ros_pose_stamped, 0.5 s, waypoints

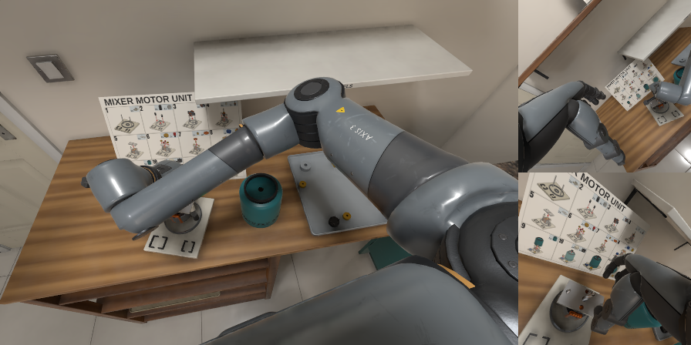R 502 77 1071, 1 0 -100, 80 -60 1, 36, tips 17 10 113, 27 82 115, 6 44 75, -13 40 67. L 390 329 1486, 0 1 -100, -94 34 0, 96, tips 17 13 122, 29 -106 123, 6 -107 125, -18 -107 121. Base. Head -20 54. Camera 120 -24 1591, 56 -20 -80, -34 -94 0
right_pose: {position: {x: 0.5020, y: 0.0773, z: 1.0705}, orientation: {x: 0.895, y: 0.446, z: 0.007, w: 0.002}}
right_gripper: {position: 0.0364}
right_thumb: {thumb_x: 0.0168, thumb_y: 0.0101, thumb_z: 0.1128}
right_index: {index_x: 0.0271, index_y: 0.0822, index_z: 0.1149}
right_middle: {middle_x: 0.0056, middle_y: 0.0438, middle_z: 0.0750}
right_ring: {ring_x: -0.0131, ring_y: 0.0404, ring_z: 0.0668}
left_pose: {position: {x: 0.3900, y: 0.3289, z: 1.4864}, orientation: {x: -0.572, y: 0.820, z: 0.003, w: 0.002}}
left_gripper: {position: 0.0960}
left_thumb: {thumb_x: 0.0169, thumb_y: 0.0127, thumb_z: 0.1219}
left_index: {index_x: 0.0291, index_y: -0.1060, index_z: 0.1235}
left_middle: {middle_x: 0.0056, middle_y: -0.1069, middle_z: 0.1246}
left_ring: {ring_x: -0.0180, ring_y: -0.1070, ring_z: 0.1210}
base: {forward: 0.0000, left: 0.0000, turn_left: 0.000}
head: {pan: -0.343, tilt: 0.935}

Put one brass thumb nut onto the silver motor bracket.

right_pose: {position: {x: 0.5019, y: 0.0770, z: 1.0705}, orientation: {x: 0.895, y: 0.446, z: 0.007, w: 0.002}}
right_gripper: {position: 0.0957}
right_thumb: {thumb_x: 0.0167, thumb_y: -0.0116, thumb_z: 0.1223}
right_index: {index_x: 0.0288, index_y: 0.1033, index_z: 0.1245}
right_middle: {middle_x: 0.0056, middle_y: 0.1011, middle_z: 0.1265}
right_ring: {ring_x: -0.0131, ring_y: 0.0404, ring_z: 0.0669}
left_pose: {position: {x: 0.3898, y: 0.3283, z: 1.4865}, orientation: {x: -0.572, y: 0.820, z: 0.003, w: 0.003}}
base: {forward: -0.0001, left: 0.0000, turn_left: 0.000}
